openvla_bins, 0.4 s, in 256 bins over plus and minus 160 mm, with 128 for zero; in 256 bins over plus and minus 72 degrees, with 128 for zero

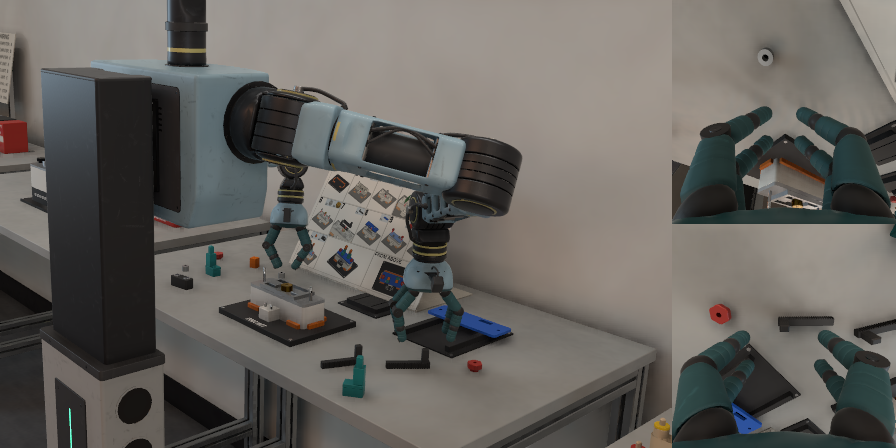R 157 189 1474, -3 97 25, -100 -1 -9, 70, tips 19 -43 131, 19 43 131, -19 43 131, -19 -43 131. L -110 86 1860, -6 100 3, 100 6 -7, 24, tips 18 20 131, 19 -20 131, -19 -20 131, -19 20 131. Base. Camera 1422, 4 -97 -25

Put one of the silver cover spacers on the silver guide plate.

128 128 128 128 128 128 161 128 128 128 128 128 128 128 128 128 128 128 128 120 128 144 128 126 128 55 128 128 128 128 128 128 128 128 128 128 128 128 128 128 128
